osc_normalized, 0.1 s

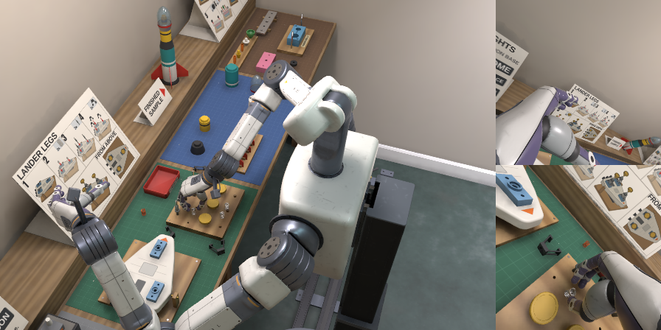R 486 -173 879, 0 0 -100, 96 29 0, 20, tips 15 29 124, 23 65 125, 6 65 125, -10 40 66, -21 39 59. L 565 223 1358, 21 -94 -26, -93 -27 26, 96, tips 15 12 123, 21 -106 124, 4 -106 125, -13 -107 122, -28 -104 102. Camera -85 924 2364, 23 -65 -72, -94 -34 1

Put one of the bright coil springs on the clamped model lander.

[0.002, -0.002, -0.022, 0.000, 0.000, 0.000, 0.54, 0.000, 0.000, 0.000, 0.000, 0.000, 0.000, 0.000, 0.000, 0.000, 0.000, 0.000, 0.000, 0.000, 0.000, 0.000, 0.000, 0.000, 0.000, 0.000, 0.000, 0.000, -1.00, 0.000, 0.000, 0.000, 0.000, 0.000, 0.000, 0.000, 0.000, 0.000, 0.000, 0.000, 0.000, 0.000, 0.000, 0.000]
